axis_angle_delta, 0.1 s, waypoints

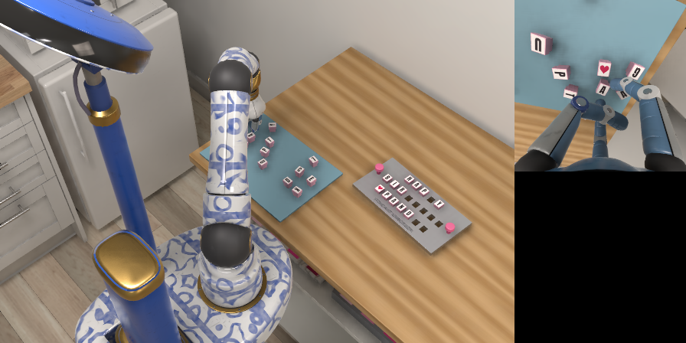R 441 373 49, -1 0 -100, 24 97 -1, 36, tips 0 29 102, 22 12 147, -21 12 147. Base. Camera -415 -717 1513, 40 50 -76, 75 -66 -5

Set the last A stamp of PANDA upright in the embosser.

position: 0.0 0.0 -0.8; rotation: -0.37 -0.15 0.92 0.9; gripper: 3.6; thumb: 0.0 -0.1 -0.1; index: 0.0 0.0 0.0; middle: 0.0 0.0 0.0
base: 0.0 0.0 0.0
